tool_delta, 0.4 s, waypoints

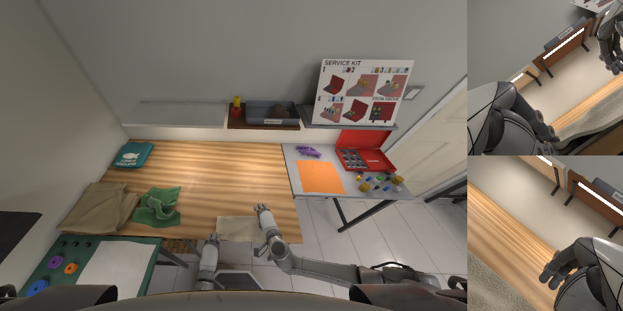R 127 800 299, -8 89 46, -15 -46 87, 56, tips 13 15 134, 25 87 135, 7 87 135, -11 87 131. L -77 809 204, 6 67 74, -5 74 -67, 0, tips 17 -43 134, 26 -54 136, 6 -52 136, -11 -51 132. Base. Head 0 48. Camera 837, 0 74 67, 100 0 0

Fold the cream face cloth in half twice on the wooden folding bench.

R499500502499500500503t500497500i500500500r500500500 L500496499503500500516t498514500i500485499m500484499r500479500 B500500500
